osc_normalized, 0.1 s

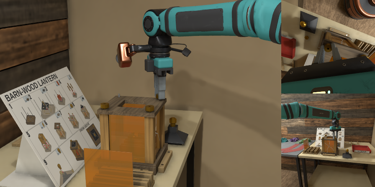R 618 -300 205, 0 0 -100, -66 75 0, 23. Camera 160 847 518, 40 -88 -24, -91 -41 -2

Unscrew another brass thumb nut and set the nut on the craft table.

[-0.001, 0.002, 0.000, 0.000, 0.000, 0.330, 0.76]
